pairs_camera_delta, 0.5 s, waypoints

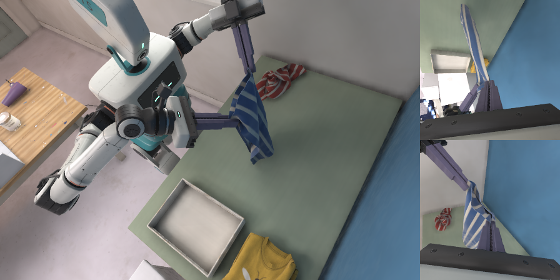R 59 -50 658, 91 -3 41, 27 79 -55, 3. L 104 -186 651, 27 94 20, 89 -16 -42, 3. Base. Camera 1004, -20 -49 -85

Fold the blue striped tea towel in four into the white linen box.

R: position x=-37 y=-25 z=-25 rotation rx=-3.3 ry=-8.5 rz=-4.5 grip=-3 | L: position x=-13 y=-9 z=+6 rotation rx=+0.1 ry=+7.0 rz=+13.4 grip=+3 | base forward=+0 left=+0 turn_left=+0.0
